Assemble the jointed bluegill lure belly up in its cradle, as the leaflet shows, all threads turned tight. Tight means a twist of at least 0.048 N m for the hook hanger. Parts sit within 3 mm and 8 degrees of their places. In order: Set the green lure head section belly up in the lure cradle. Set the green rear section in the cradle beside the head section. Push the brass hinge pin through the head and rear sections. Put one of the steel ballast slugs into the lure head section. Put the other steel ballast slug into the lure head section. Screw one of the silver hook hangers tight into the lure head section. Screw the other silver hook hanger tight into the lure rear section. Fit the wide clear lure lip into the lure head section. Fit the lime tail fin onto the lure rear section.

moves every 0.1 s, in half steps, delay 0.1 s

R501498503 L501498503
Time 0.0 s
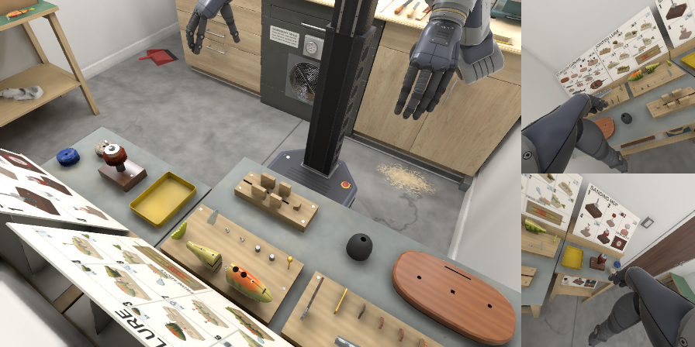C549 R476599451502600497414500448096t515488623i521606624m504606625r487607622l472604602e449557527 L578592386492600497539506592096t515512623i521394624m504394625r487393622l472396602e640599435

B503502500
B510506501
R500500500 B519512501
B528518502
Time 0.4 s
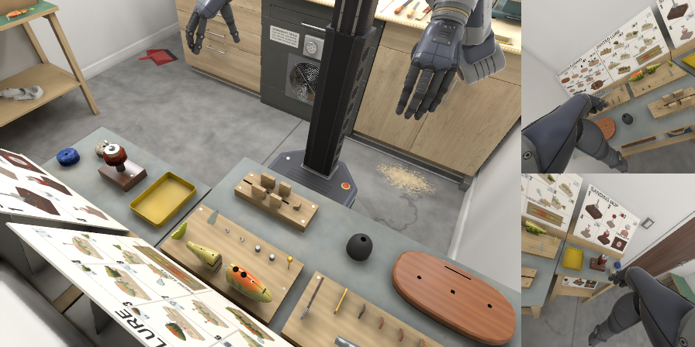C549 R476599449502600497414500448096t515488623i521606624m504606625r487607622l472604602e449557525 L578592384492600497539506592096t515512623i521394624m504394625r487393622l472396602e640599433

B537523502
B543527503
B548531503
B550532503
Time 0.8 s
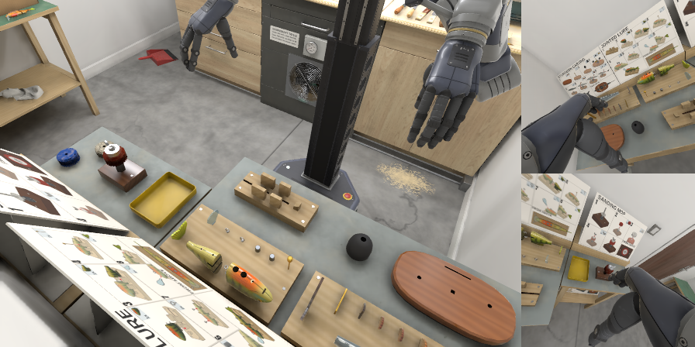C549 R476599427502600497415500448096t515488623i521606624m504606625r487607622l472604602e448557506 L578592363493600497538506592096t515512623i521394624m504394625r487393622l472396602e640599416

L503498505 B551532503
B549531504
B546530503
B541526503
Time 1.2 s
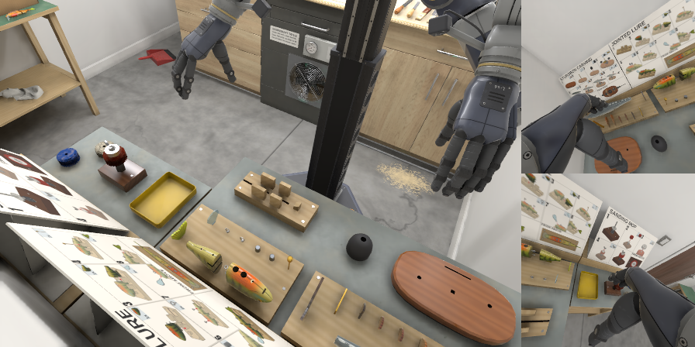C549 R476599400502600497415500447096t515488623i521606624m504606625r487607622l472604602e447557479 L579593337492600497537506593096t515512623i521394624m504394625r487393622l472396602e640599390

B535522502
B527517502
B518511501
B508505501
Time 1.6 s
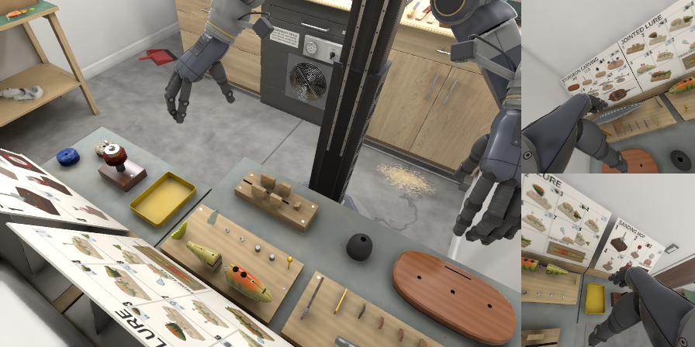C549 R477599382502600498416500446096t515488623i521606624m504606625r487607622l472604602e447557460 L580593320492600497537505593096t515512623i521394624m504394625r487393622l472396602e641599372

hold
hold
hold
hold
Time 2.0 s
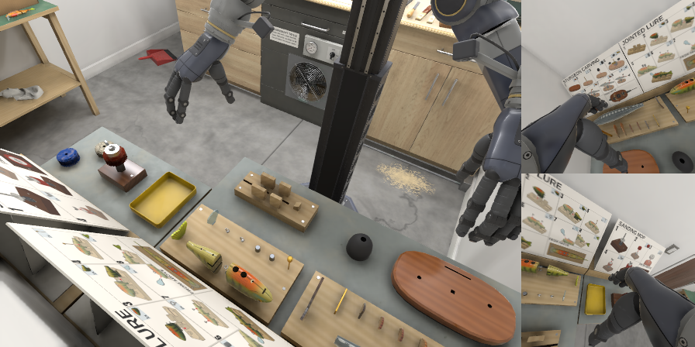C549 R477599383502600497416500446096t515488623i521606624m504606625r487607622l472604602e447557457 L580592320492600497537506593096t515512623i521394624m504394625r487393622l472396602e641599370

hold
hold
hold
hold
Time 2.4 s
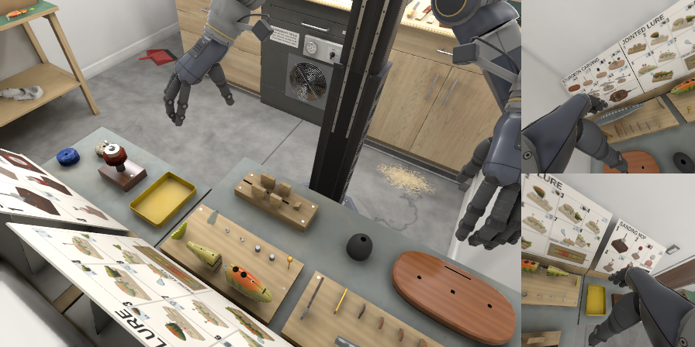C549 R476599381502600498416500446096t515488623i521606624m504606625r487607622l472604602e447557457 L579593319492600497537505593096t515512623i521394624m504394625r487393622l472396602e641599370

hold
hold
R500500500
R503504499501498498500
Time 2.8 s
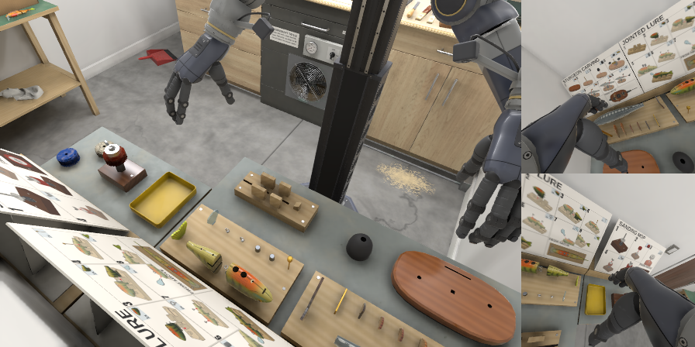C549 R476599382502600497416500446096t515488623i521606624m504606625r487607622l472604602e447557457 L580592319492600497537506593096t515512623i521394624m504394625r487393622l472396602e641599370

R509506499500494494500e499520504
R513508498499490489500e501534504
R516510496500488485500e503546503
R516512495499486483500e505554506
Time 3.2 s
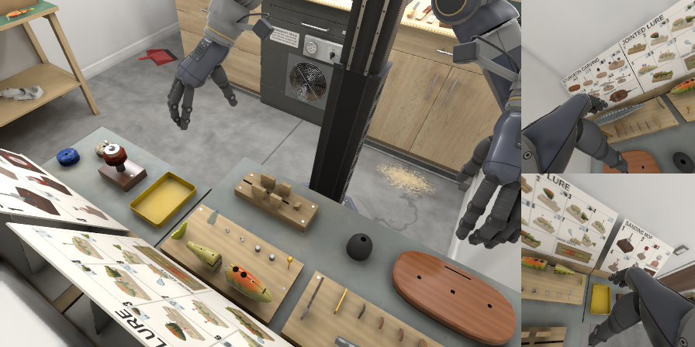C549 R479601381510600498420507441096t515488623i521606624m504606625r487607622l472604602e447563458 L580592319492600497537506593096t515512623i521394624m504394625r487393622l472396602e641599370

R518514491498484480500e505560512
R518514489496482478500e512570510
R518514489494480477500e517578514
R516516490491480476500e521584519
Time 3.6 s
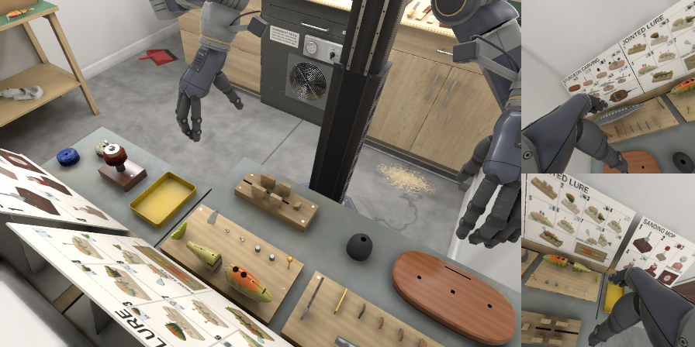C549 R483604378524597498429516432096t515488623i521606624m504606625r487607622l472604602e448574459 L580592319492600497537506593096t515512623i521394624m504394625r487393622l472396602e641599370

R509516490487480475500e529586522
R505516491485480474500e539590523
R500516494482482476500e547588523
R493520496480486477500e555586525
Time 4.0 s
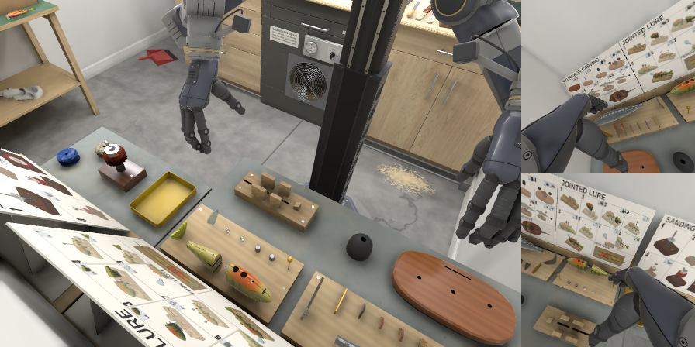C549 R486607375542591494444521420096t515488623i521606624m504606625r487607622l472604602e455593464 L580592319492600497537506593096t515512623i521394624m504394625r487393622l472396602e641599370

R488524498479490479500e561584525
R482528503479494481500e568578525
R477534506478496483500e572572524
R474538509477498487500e576564524
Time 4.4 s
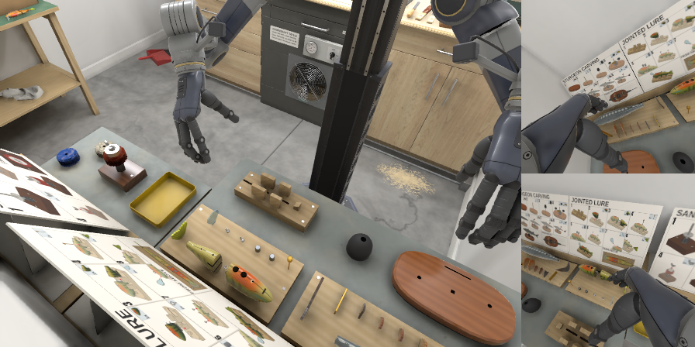C549 R483613374556581484453516413096t515488623i521606624m504606625r487607622l472604602e468611470 L580592319492600497537506593096t515512623i521394624m504394625r487393622l472396602e641599370

R474542515478502489500e578556524
R475546520482506490500e577546522
R478550523485506493500e574538519
R480550523487508494500e571530516
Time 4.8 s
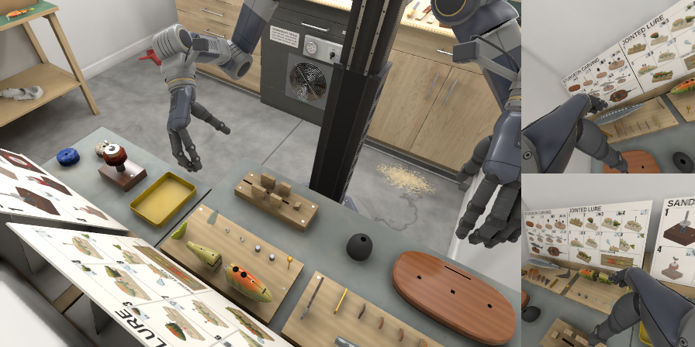C549 R478622377562573471452507412096t515488623i521606624m504606625r487607622l472604602e485623475 L580592319492600497537506593096t515512623i521394624m504394625r487393622l472396602e641599370

R482548524489508495500e565524514
R487546523492508498500e557518511
R491542522494508498500e550514509
R493534521496506499500
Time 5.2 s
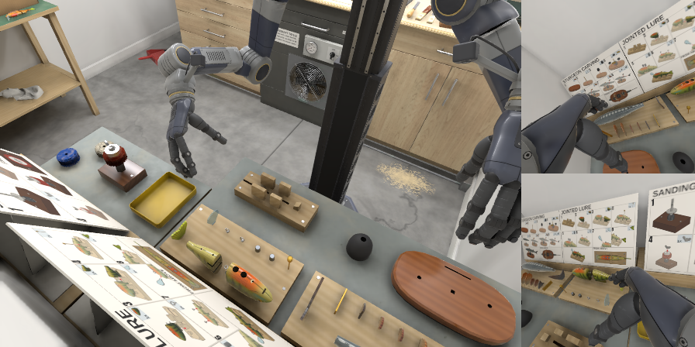C549 R474634382562568461446501416096t515488623i521606624m504606625r487607622l472604602e503630478 L580592319492600497537506593096t515512623i521394624m504394625r487393622l472396602e641599370

R497526516496504499500
R498516512
R500508508500502500500
hold
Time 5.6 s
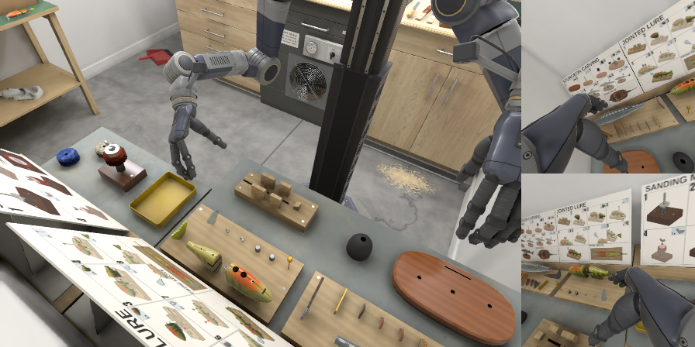C549 R474638384562567459445500417096t515488623i521606624m504606625r487607622l472604602e507630479 L580592319492600497537506593096t515512623i521394624m504394625r487393622l472396602e641599370

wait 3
R499498502
R501496503
hold
hold
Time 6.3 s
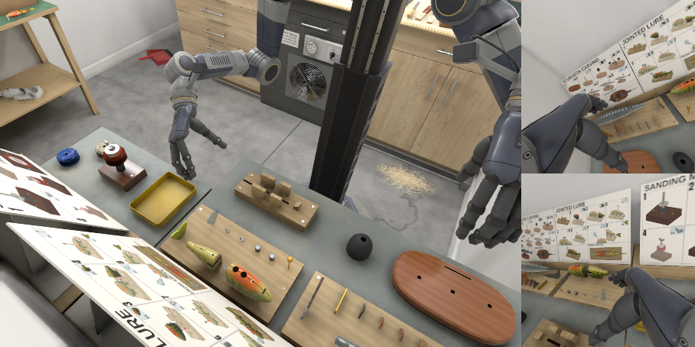C549 R474638384562567459444500417096t515488623i521606624m504606625r487607622l472604602e507631479 L580592319492600497537506593096t515512623i521394624m504394625r487393622l472396602e641599370

hold
R499500504t500507501i500493501m500492500r500493500l500495503 L482514509504502508500t500493501i500507501m500507500r500508500l500505503
Rt500512501i500488501m500488500r500488500l500491505 L464534516510506516500t500489501i500512501m500512500r500512500l500509505
R499500504498500499500t500512501i500487501m500488500r500488500 L443552522514508523500t500488501i500513501m500512500r500512500
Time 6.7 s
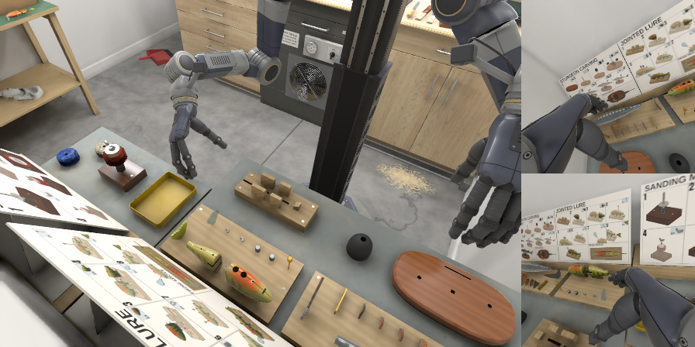C549 R474638384562567459444500417095t515492624i521601625m504602625r488603622l472602604e507631480 L577595320489599499538505593095t515508624i521399625m504397625r488397622l472398604e640601371

Rt500512500i500488500m500488500r500488500l501490504 L432564525516508528500t500487500i500512500m500512500r500512500l501510504
Rt500512500i500489500m500488500r500488500l501490503 L425570527518510531500t500488500i500511500m500512500r500512500l501510503
Rt500513500i500489500m500488500r500488500l501491502 L422572528520512531500t500487500i500511500m500512500r500512500l501509502e467554553
Rt500513500i500489500m500488500r500488500l500487501 L422574528519510533500t500487500i500511500m500512500r500512500l500513501e468550557
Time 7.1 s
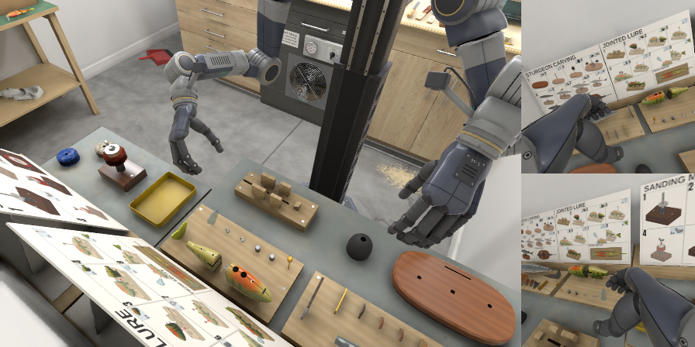C549 R473638384562567458444500417064t515507624i521585626m504587625r488587622l473589609e507631480 L561609326469594514544501590064t515493624i521415626m504413625r488413622l473411609e633613379

Rt500511500i500488500m500488500r500488500l500488500 L424574529519510533500t500499500i500500499m500501500r500506500l500506500
Rt500501500i500499500m500499500r500494500l500494500 L424574529517510533500t500492499i500504499m500502499r500505500l500506500
Rt501512498i500494499m500497499r500495500l500496500 L424572529518510531500t500499500i500504500m500504500r500503500l500501500
Rt500503500i500497500m500497500 L431566527516508528500t500497500i500505500m500505500r500504500l500503500
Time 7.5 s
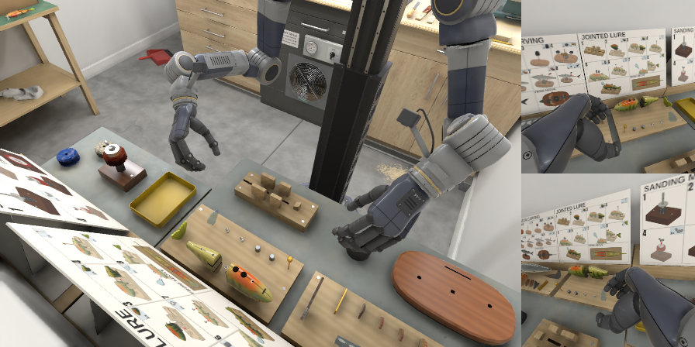C549 R473638384562567458444500417044t515517624i521576626m504577625r488575622l473577609e507631480 L543625332449581530551500586049t515484624i521421625m504419625r488422622l473420609e625623391

Ri500496500 L441556522513506525500t500498500i500504500m500504500
Rt500507499i500495499m500497500 L460540515509504518500t500493500i500503500m500501500r500501500
Rt500499500i500499500m500499500 L476524509507504511500t501482497i500508499m500504499
Ri500501500 L490510505503502505500t500497500i500501500m500501500
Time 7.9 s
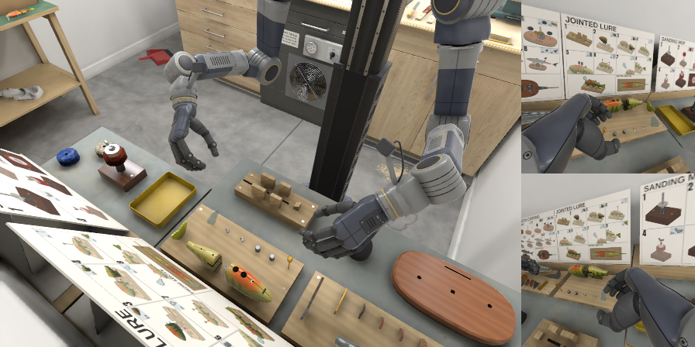C549 R473638384562567458444500417032t515525624i521570625m504573625r488573622l473575609e507631480 L531636337439568540555500583039t515479624i521426625m504424625r488425622l473423609e620627398

Lt500504500i500498500m500501500
Li500496501
hold
hold
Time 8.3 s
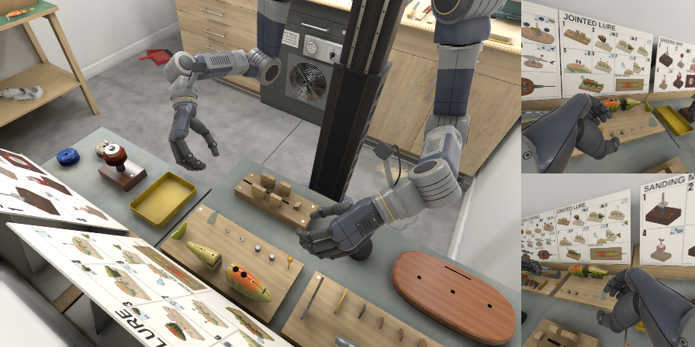C549 R473638384562567458444500417036t515521624i521572625m504573625r488573622l473575609e507631480 L530636337438567541556500583039t515479624i521426625m504425625r488425622l473423609e619627398

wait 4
L501498503
hold
L501498503
hold
hold
L486504490
L470512474499500497500
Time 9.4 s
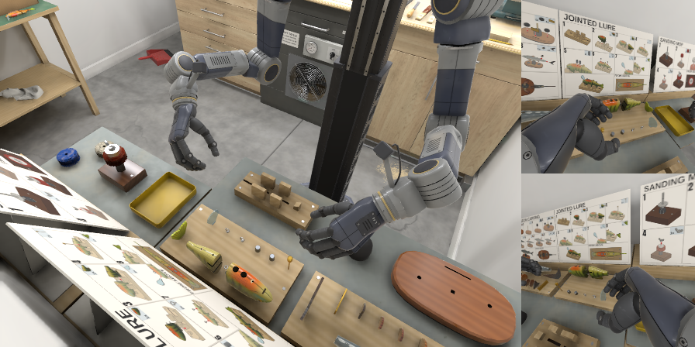C549 R473638384562567458444500417036t515521624i521572625m504573625r488573622l473575609e507631480 L530636337438567541555500583040t515480624i521426626m504425625r488425622l473423609e619627398

L455522457495500494500
L444526445495500494500e483468426
L437528441495498494500e472462422
L437528441494498494500e459460429
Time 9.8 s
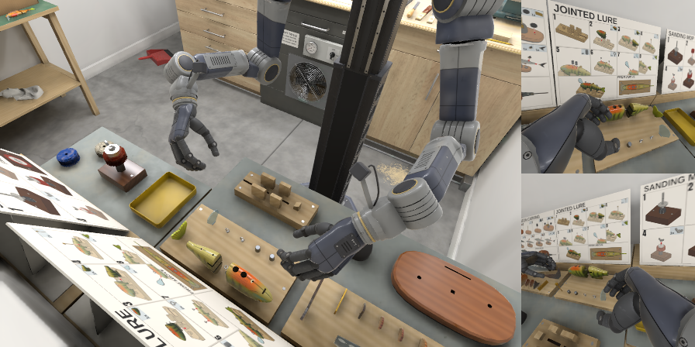C549 R473638384562567458444500417036t515521624i521572625m504573625r488573622l473575609e507631480 L519642326441570540556500583040t515480624i521426626m504425625r488425622l473423609e617622386

L443524449494498494500e455464442
L454518459e457468455
L469512472497498497500
L482508484
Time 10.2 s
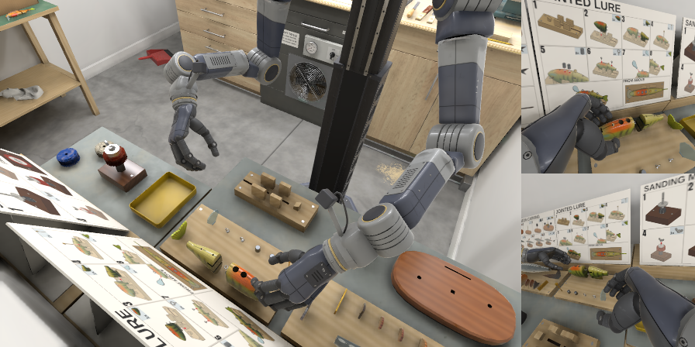C549 R473638384562567458444500417036t515521624i521572625m504573625r488573622l473575609e508630480 L508647316444574538556500583040t515480624i521426626m504425625r488425622l473423609e608614373

L492504493
hold
hold
hold
hold
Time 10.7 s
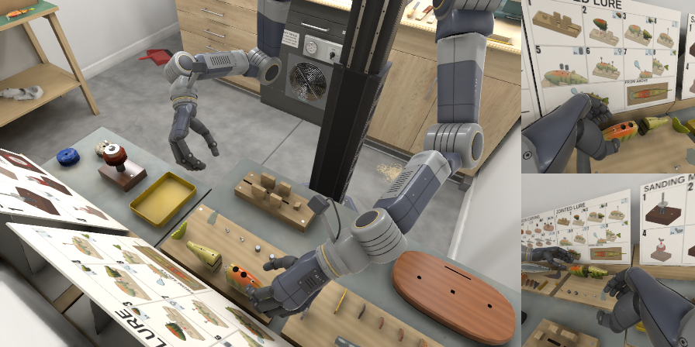C549 R473638384562567458444500417036t515521624i521572625m504573625r488573622l473575609e508630480 L506648314444574537555500583040t515480624i521426626m504425625r488425622l473423609e605612371

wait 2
L494516505
L487534507
L487542509
L487540507
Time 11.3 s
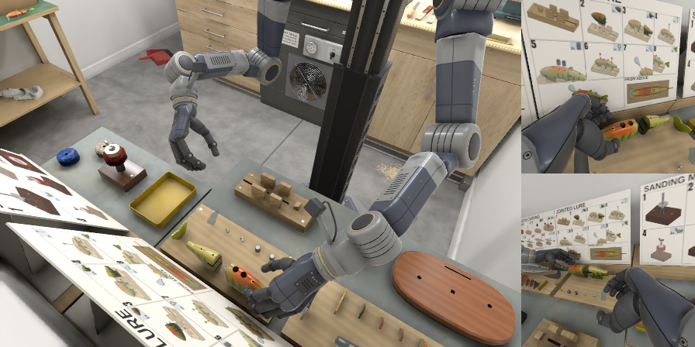C549 R473638384562567458444500417036t515521624i521572625m504573625r488573622l473575609e508630480 L504652314444574537555500583040t515480624i521426626m504425625r488425622l473423609e604612372

L492532506
L496522505
hold
L501502504
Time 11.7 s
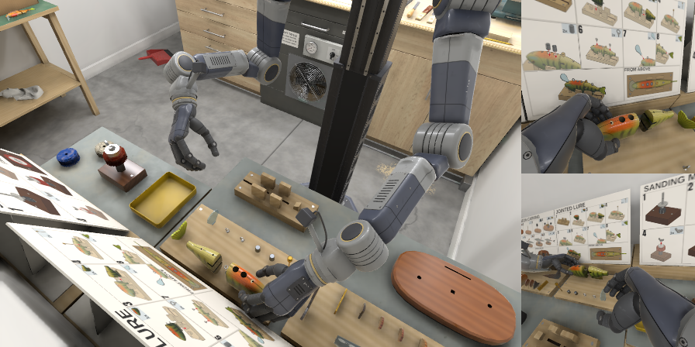C549 R473638384562567458444500417036t515521624i521572625m504573625r488573622l473575609e508630480 L502659315444574537555500583040t515480624i521426626m504426625r488425622l473423609e601613373

hold
hold
Lt500496501i500505500m500504501r500504500l500504500
Lr500505500
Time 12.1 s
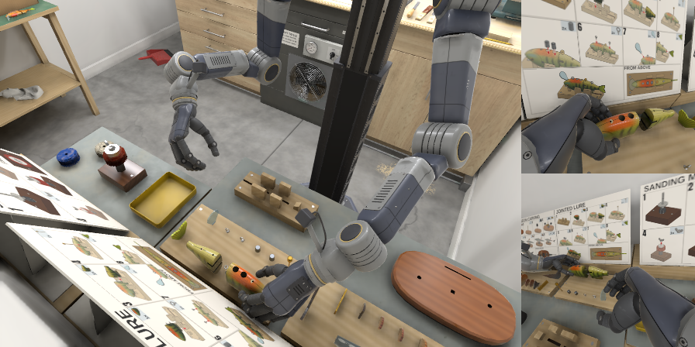C549 R473638384562567458444500417036t515521624i521572625m504573625r488573622l473575609e508630480 L502660315444574537555500583039t515480624i521426626m504426625r488425622l473423609e601613373

Lt500495500i500506500m500505500r500505500l500504500
Lt500495500i500506500m500506500r500505500l500505500
Lt500495500i500506500m500506500r500505500
Lt499500500i500501500m500505500r500505500l500505500
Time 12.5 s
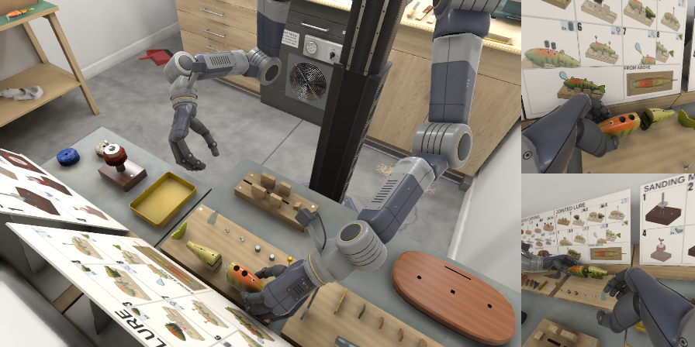C549 R473638384562567458444500417036t515521624i521572625m504573625r488573622l473575609e508630480 L502660315444574537555500583029t515476625i521432626m504432626r488432622l472429609e601613373

Lt500493498i500503499m500501499r500506500l500507500
Lt502481495i500508498m500503498
Lt503471490i499514496m500505497r500504499
Lt503471490i499515495m500507497r500505498
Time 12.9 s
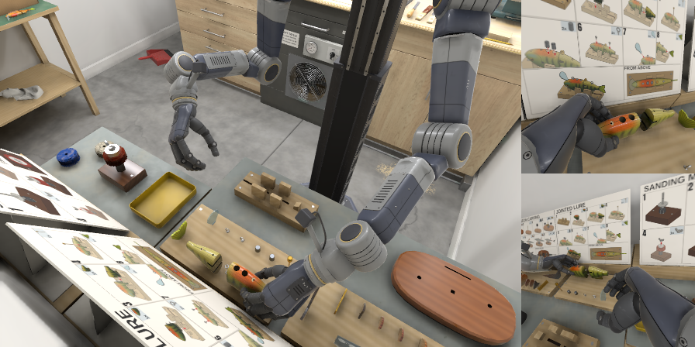C549 R473638384562567458444500417036t515521624i521572625m504573625r488573622l473575609e508630480 L502660315444574537555500583026t515474624i521433626m504433625r487435622l472436609e601613373

L501498503t502472490i499517495m500509497r501506498l500501500
Li500518494l500501500
hold
hold
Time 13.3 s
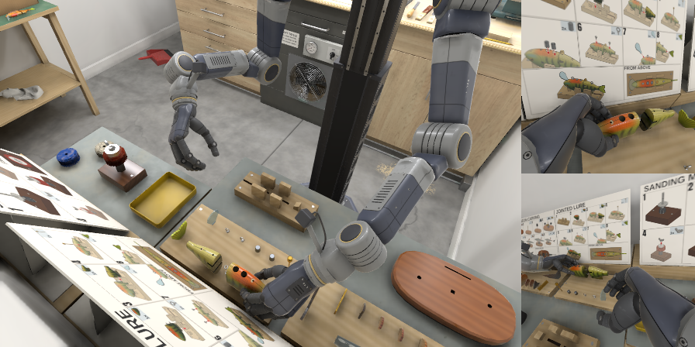C549 R473638384562567458444500417036t515521624i521572625m504573625r488573622l473575609e508630480 L502660315444574537555500583025t516473624i521433626m504433625r488435622l472437609e601613373

L501472503
L501446504
L507428513
L513426525e530500497
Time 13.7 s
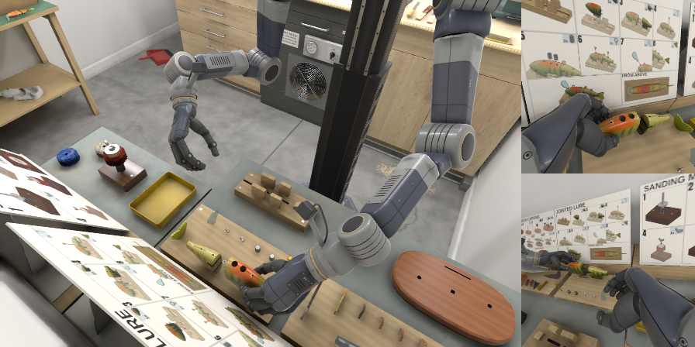C549 R473638384562567458444500417036t515521624i521572625m504573625r488573622l473575609e508630480 L502652316444574537555500583025t516474624i522434626m504434625r488436622l472437609e602613372

L524450558e542518521
L535476588499502497500e547540552
L541492605e541550576
L542498607e532550592
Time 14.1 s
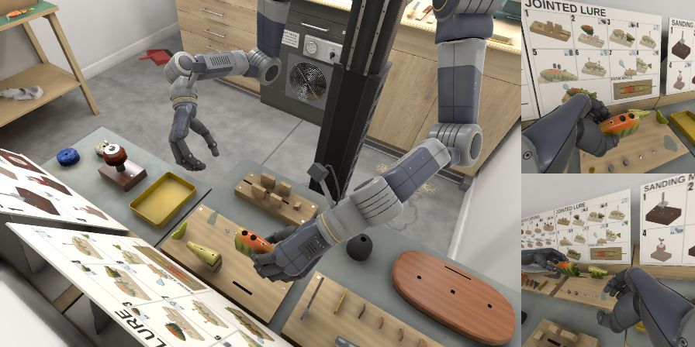C549 R473638384562567458444500417036t515521624i521572625m504573625r488573622l473575609e508631480 L508643329445576536555500583025t516474624i522434626m504434625r488436622l472437609e611618378

L542500609499502497500e520546605
L540500609e508542618
L541502605e490534633
L540502602499502497500
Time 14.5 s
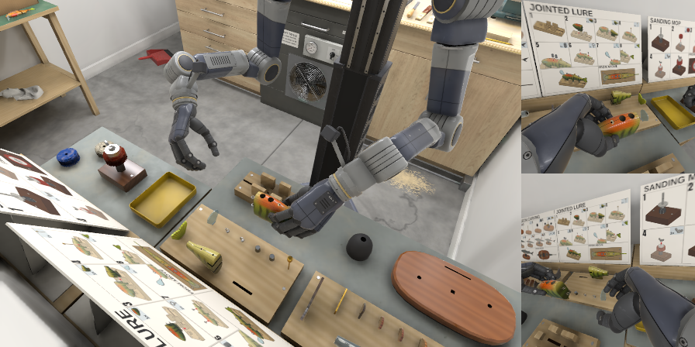C549 R473638384562567458444500417036t515521624i521572625m504573625r488573622l473575609e507631480 L517643352446576535555501584025t516474624i522434626m504434625r488436622l472437609e616628402

L536500595
L529500582t500472490i499517495
L523502562501502498500
L517504539
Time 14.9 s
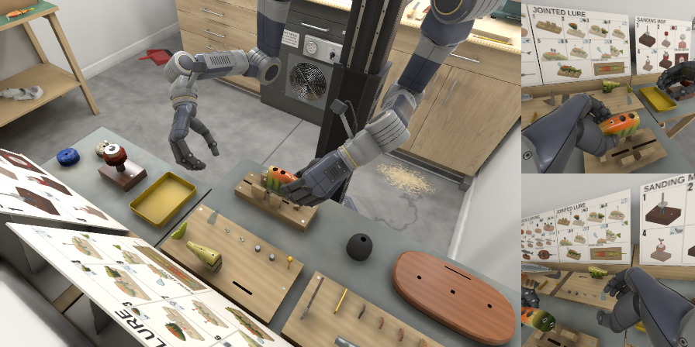C549 R473638385562566458444500417036t515521624i521572625m504573625r488573622l473575609e507630480 L524643371446577534555501584025t516474624i521434626m504434625r488436622l472437609e604630436

L511504520501502498500
hold
hold
hold
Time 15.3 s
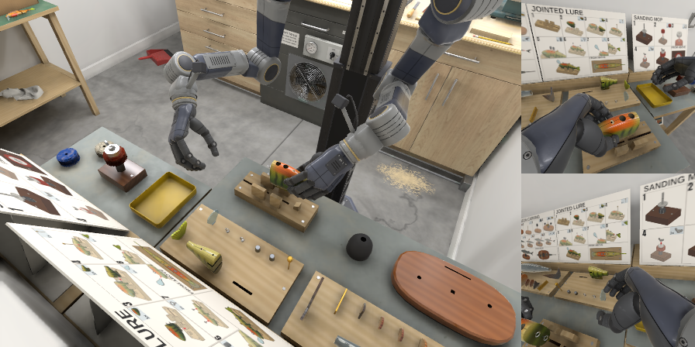C549 R473638384562567458444500417036t515521624i521572625m504573625r488573622l473575609e507630480 L526643374447578535555500583025t516474624i521434626m504434625r488436622l472437609e601627444

hold
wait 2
L499520497501504496500
L495542494500508494500
L495544494498506493500t499472490
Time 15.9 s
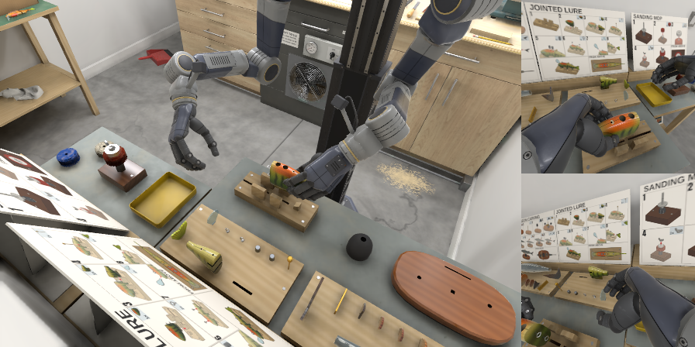C549 R473638384562566458444500417036t515521624i521572625m504573625r488573622l473575609e507630480 L525645374449578536556499583025t516474624i521434626m504434625r488436622l472437609e601628443

L497536501
L499524504
L501514503498500499500
L503506503
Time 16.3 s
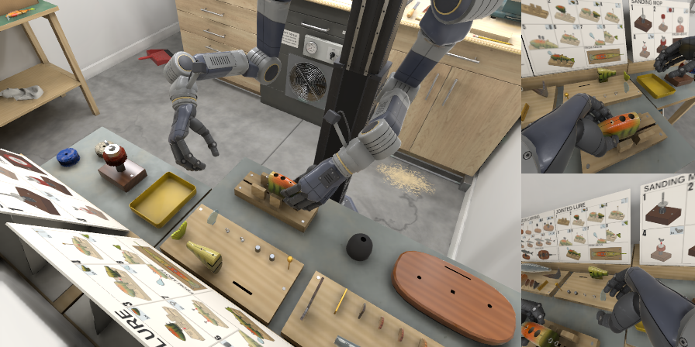C549 R473638384562567458444500417036t515521624i521572625m504573625r488573622l473575609e507630480 L525654374452580537559498581025t515474624i521434626m504434625r488436622l472437609e602628442

L505502504
L506500506
L506500508
L503500505
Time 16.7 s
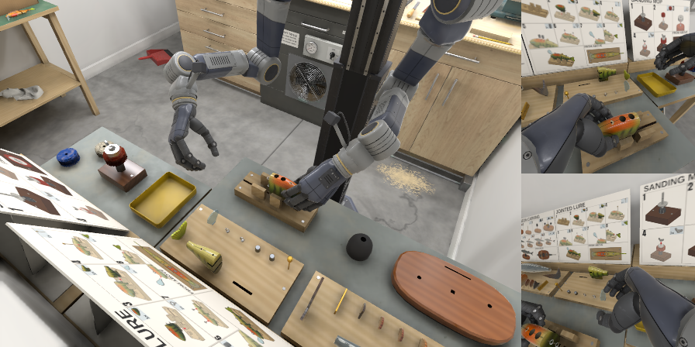C549 R473638384562567458444500417036t515521624i521572625m504573625r488573622l473575609e507630480 L525655374453580536559498581025t515474624i521434626m504434625r488436622l472437609e602628444

L499500504
L497500503
L495500503
L497502503503500503500
